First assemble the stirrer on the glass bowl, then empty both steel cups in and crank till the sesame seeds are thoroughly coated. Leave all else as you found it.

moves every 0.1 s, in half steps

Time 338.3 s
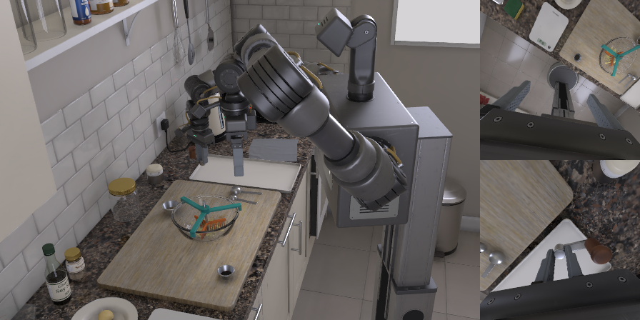C528 R452745697500600500429499571021e506649706 L490653526500600500497500600110e509582465

R504482448500430498500e493478493
R504484448500430498500e487476489
R504484450500430498500
R504482450498430500500
R504484450498430500500e494496496
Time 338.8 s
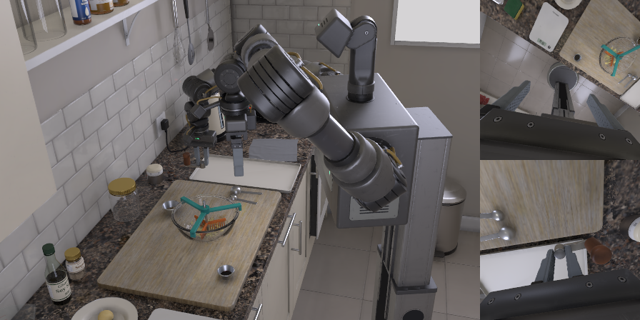C528 R453741684500600500402500518021e504644704 L490653526500600500497500600110e509582465

R504484450500430500500e494498496
R504484452500430500500e487496489
R504484452500430500500e485486487
R502484452500430500500
R504486452500430500500
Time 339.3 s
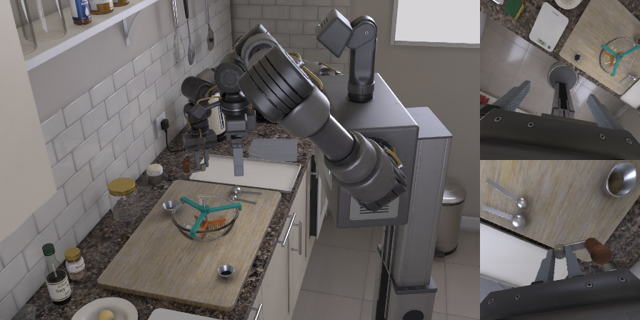C528 R454738674500600500407500464021e501642701 L490653526500600500497500600110e509582465

R504484452500430500500
R504484452500430500500
R504484452500430500500
R504486454500430500500e482478478
R504486452498430500500
